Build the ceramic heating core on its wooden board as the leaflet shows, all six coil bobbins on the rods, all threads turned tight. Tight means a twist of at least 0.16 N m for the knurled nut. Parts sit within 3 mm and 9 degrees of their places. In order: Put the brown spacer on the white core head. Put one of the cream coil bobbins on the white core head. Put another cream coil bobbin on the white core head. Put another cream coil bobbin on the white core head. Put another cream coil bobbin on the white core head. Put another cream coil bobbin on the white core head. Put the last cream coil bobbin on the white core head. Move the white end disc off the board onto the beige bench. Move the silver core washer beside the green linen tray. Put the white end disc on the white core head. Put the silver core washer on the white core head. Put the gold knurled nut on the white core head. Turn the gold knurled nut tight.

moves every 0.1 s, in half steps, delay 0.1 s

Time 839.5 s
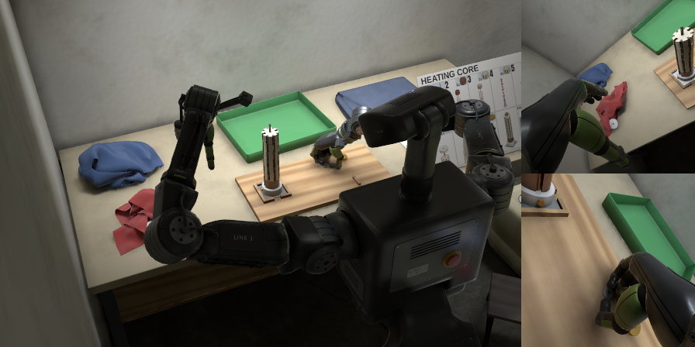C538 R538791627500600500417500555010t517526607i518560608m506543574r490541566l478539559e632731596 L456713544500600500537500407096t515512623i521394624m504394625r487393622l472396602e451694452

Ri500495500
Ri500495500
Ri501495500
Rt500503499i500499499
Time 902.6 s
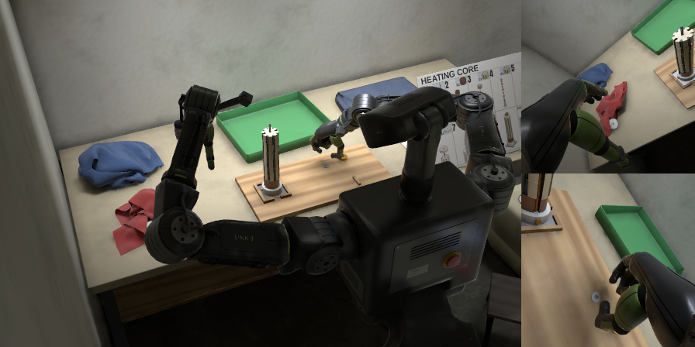C538 R538781627500600500417500555018t517524607i517570608m506543574r491540566l478539560e632725596 L456713543500600500537500407096t515512623i521394624m504394625r487393622l472396602e451694451

hold
hold
R502514497
R501532496
R500540497
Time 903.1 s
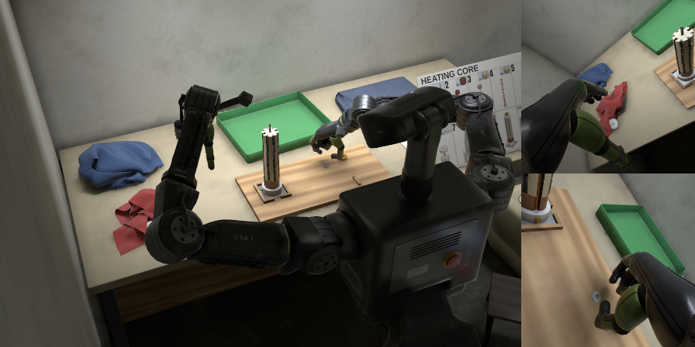C538 R538783627500600500417500555018t517524607i517570608m506543574r491540566l478539560e632726596 L456713543500600500537500407096t515512623i521394624m504394625r487393622l472396602e451693451

R501538498
R503530500
R503520500
hold
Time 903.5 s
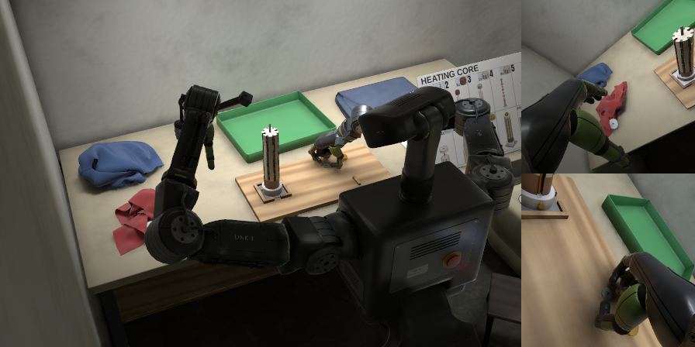C538 R538791627500600500417500555018t517524607i517570608m506543574r491540566l478539560e632731596 L456713544500600500537500407096t515512623i521394624m504394625r487393622l472396602e451694451

hold
hold
Rt500505500i500495500
hold
hold
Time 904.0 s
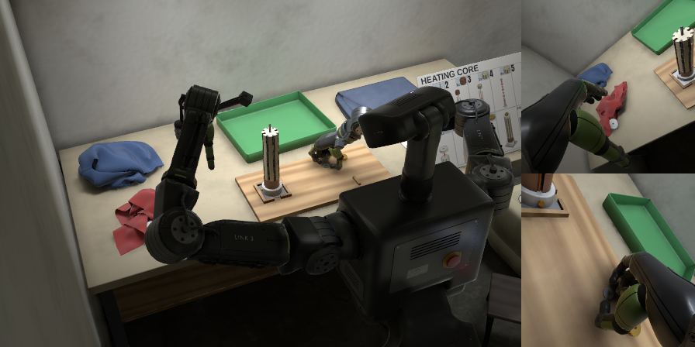C538 R538791627500600500417500555013t517527607i517566608m506543574r491540566l478539560e632731596 L456713544500600500537500407096t515512623i521394624m504394625r487393622l472396602e451694451

Ri501495500
Rt501501500i501495500
Rt500497500
Ri500495500
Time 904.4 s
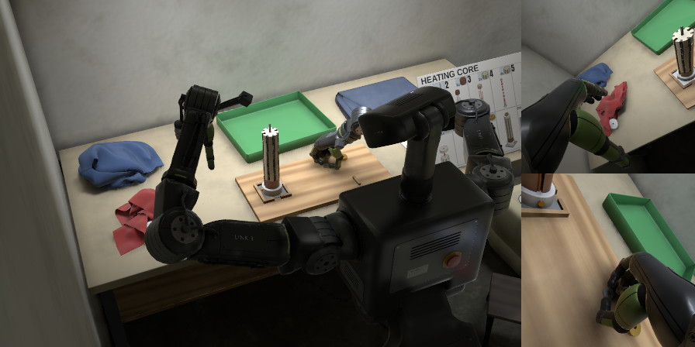C538 R538791627500600500417500555009t518529607i518561608m506543574r491540566l478539560e632731596 L456713544500600500537500407096t515512623i521394624m504394625r487393622l472396602e451694451

Ri500495500
Ri500495500
Ri501495500
Ri501495500
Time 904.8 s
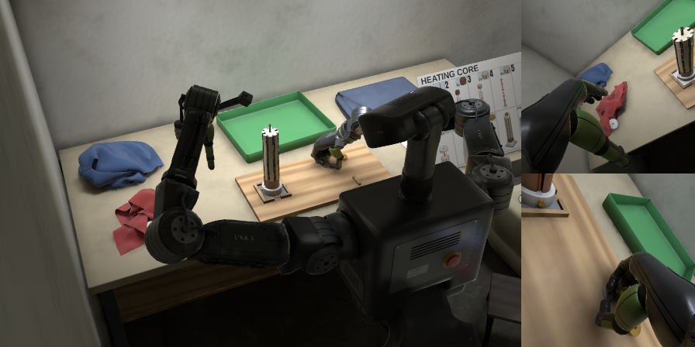C538 R538791627500600500417500555009t517526607i519556608m506543574r491540566l478539560e632731596 L456713544500600500537500407096t515512623i521394624m504394625r487393622l472396602e451694451

Ri500497500
Rt500504499i500498499m500500499r499500499l501500499
Rt500505500i500498500m500500501r499500500l501500500
hold
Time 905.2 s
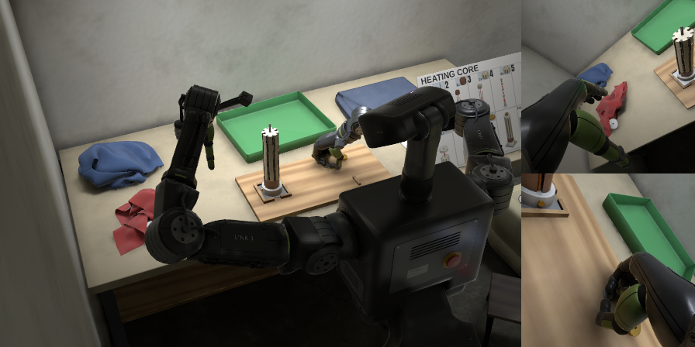C538 R538791627500600500417500555005t517528606i519553608m507543573r490540566l479539559e632731596 L456713544500600500537500407096t515512623i521394624m504394625r487393622l472396602e451694451

Rt500505500
Rt500505500
Rt500505500
Rt500505500
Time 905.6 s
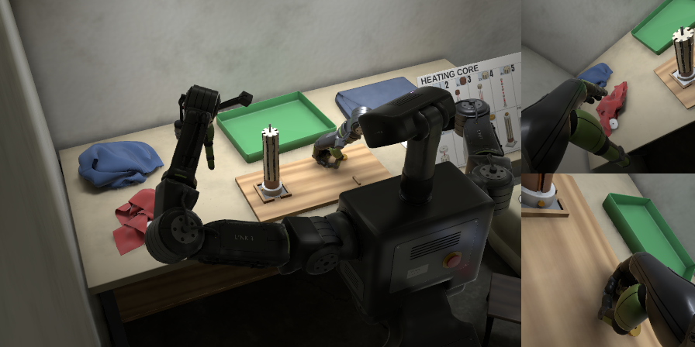C538 R538791627500600500417500555000t517534607i519551608m507543575r490540566l479539559e632731596 L456713544500600500537500407096t515512623i521394624m504394625r487393622l472396602e451694451

Rt500505500
Rt500505500
Rt500505500
Rt500501499i500499499
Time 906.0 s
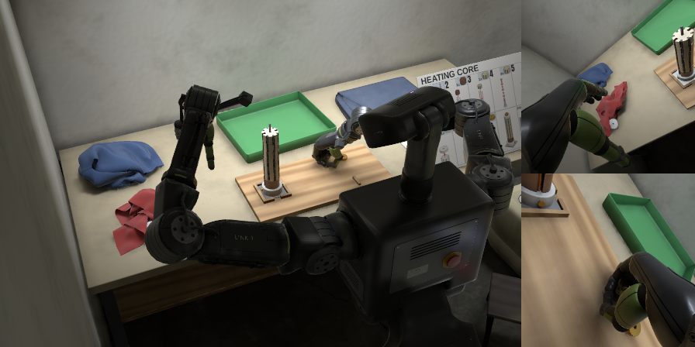C538 R538791627500600500417500555000t517539607i519551608m507543575r490540566l479539559e632731596 L456713544500600500537500407096t515512623i521394624m504394625r487393622l472396602e451694451

R503492500t501499499i500500499
R503480500t500493500i499507500
R501468498t500488500i498516500
R501462498t500487501i498517500
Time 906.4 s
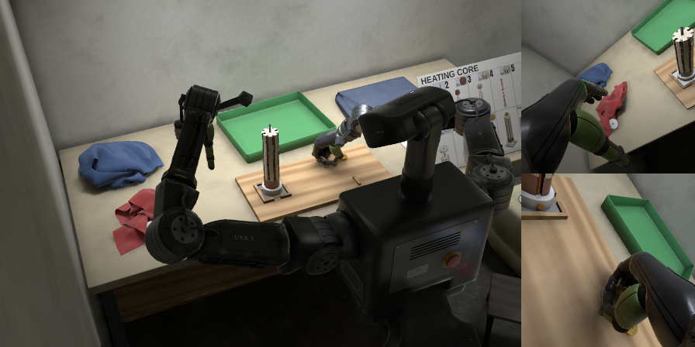C538 R538789627500600500417500555000t517536607i519555608m507543575r490540566l479539559e632730596 L456713544500600500537500407096t515512623i521394624m504394625r487393622l472396602e451694451

R503460500t500490501e500476500
R503464500 Le498506503
R501474498t500498499
R502488497
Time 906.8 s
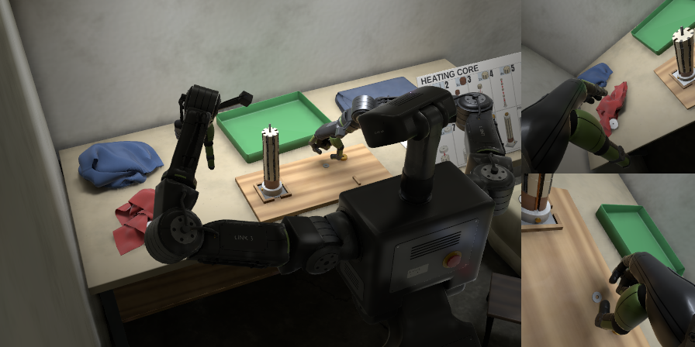C538 R538781627500600500417500555017t517524608i517570608m506543575r490540566l479539559e632726596 L456713543501600500537499407096t515512623i521394624m504394625r487393622l472396602e451694452

hold
hold
hold
R503516500
R503532500
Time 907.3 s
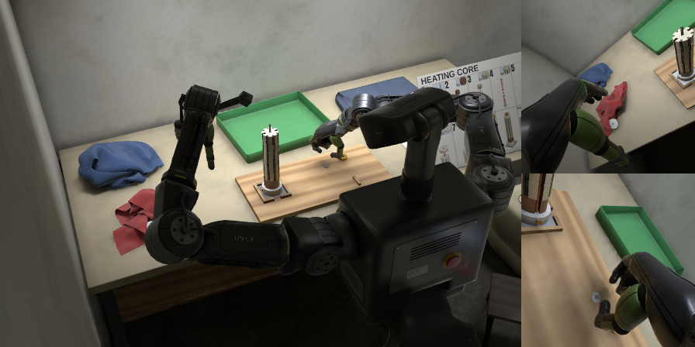C538 R538781627500600500417500555017t517524606i517570608m506543575r490540566l479539559e632726596 L456713544500600500537500407096t515512623i521394624m504394625r487393622l472396602e451694452

R503540500e497514500
R503536500
R503528500
R503520500
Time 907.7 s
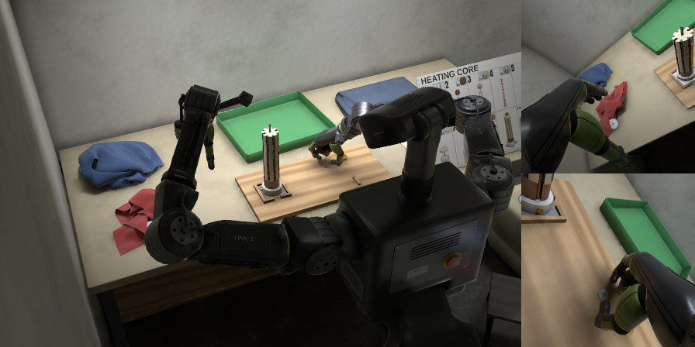C538 R538788627500600500417500555017t517524606i517570608m506543575r490540566l479539559e632729596 L456713544500600500537500407096t515512623i521394624m504394625r487393622l472396602e451694452

hold
hold
R501498498
hold
Rt500505500i500495500
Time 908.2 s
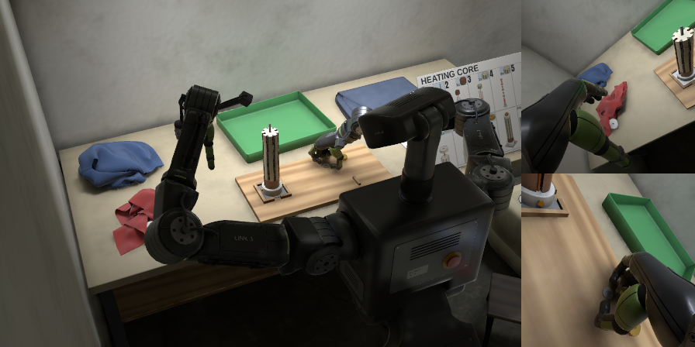C538 R538791627500600500417500555017t517524606i517570608m506543575r490540566l479539559e631731596 L456713544500600500537500407096t515512623i521394624m504394625r487393622l472396602e451694452

hold
Ri500495500
Ri501495500
Rt500501500i501495500
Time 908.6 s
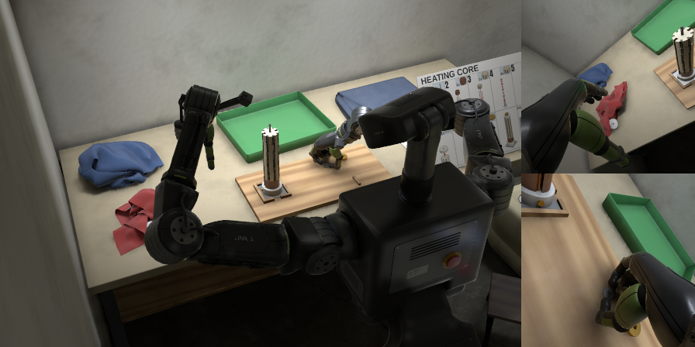C538 R538791627500600500417500555010t517529606i517565608m506543575r490540566l479539559e631731596 L456713544500600500537500407096t515512623i521394624m504394625r487393622l472396602e451694452

Rt500501500i501495500
Rt500503500i500495500
Rt500504500i500495500
Rt500504500i500495500
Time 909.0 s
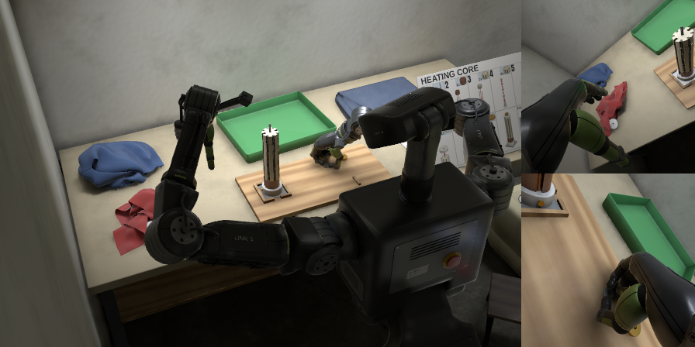C538 R538791627500600500417500555005t517531607i518559608m506543575r490540566l479539559e631731596 L456713544500600500537500407096t515512623i521394624m504394625r487393622l472396602e451694452

Rt500504500i501495500
Rt500503500i501495500
Rt500503500
Rt500503500i500497500
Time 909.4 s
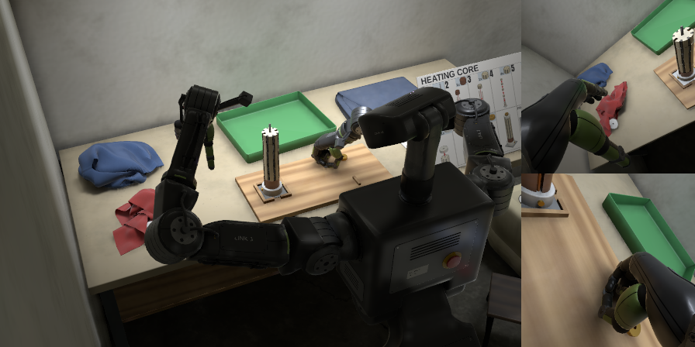C538 R538791627500600500417500555000t517536607i519553608m507543575r490540566l479539559e631731596 L456713544500600500537500407096t515512623i521394624m504394625r487393622l472396602e451694452

Rt500503500
Rt500504500
Rt500505500
Rt500505499
Rt501502498i501497498m500500499r500500499l500500499
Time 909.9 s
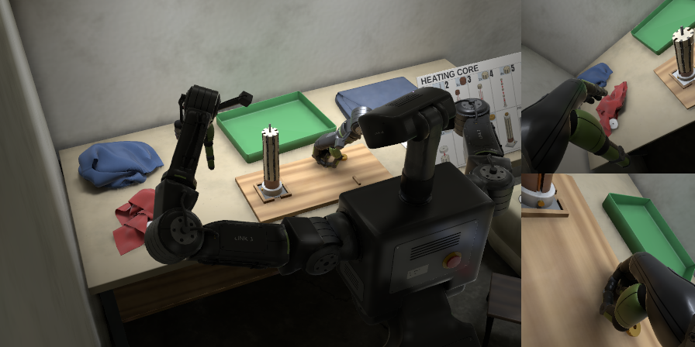C538 R538791627500600500417500555000t517540607i519551608m507543574r490540566l479539559e631730596 L456713543500600500537500407096t515512623i521394624m504394625r487393622l472396602e451694452

Rt501502498m500500497r500500497l500500498
Rl500500497
R503496500
R503484500t500498500i500503500l501500500
R503472500t499490500i498512500m500500501r500500502l500500502
R501464498t499486500i498516500m500500502
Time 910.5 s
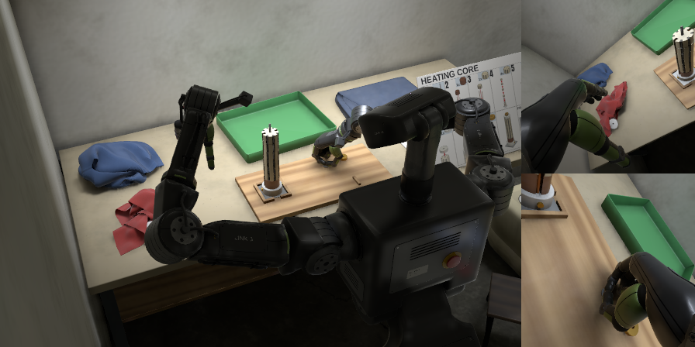C538 R538789627500600500417500555000t517537607i520554608m507543572r490540564l479539557e632729596 L456713544500600500537500407096t515512623i521394624m504394625r487393622l472396602e451694452

R501462498t499487500i497516500l500500502
R503464500t500492500r500501501
R503468500
R502480497i500501500
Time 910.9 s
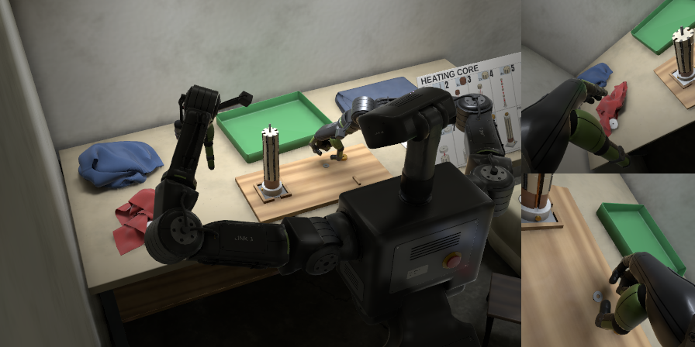C538 R538781627500600500417500555017t517524606i517570608m507543574r490540566l478539559e632726596 L456713544500600500537500407096t515512623i521394624m504394625r487393622l472396602e451694452

R502492497
hold
hold
R503514500
R503532500
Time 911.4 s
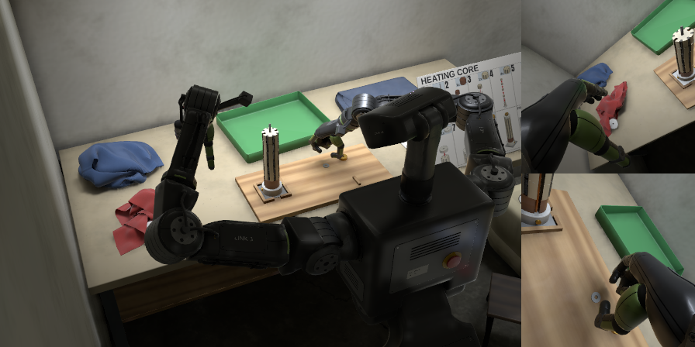C538 R538781627500600500417500555018t517524607i517570608m507543574r490540566l478539559e632726596 L456713544500600500537500407096t515512623i521394624m504394625r487393622l472396602e451694452

R503540500e498510499
R503538500e498512499
R503526500
R503518500
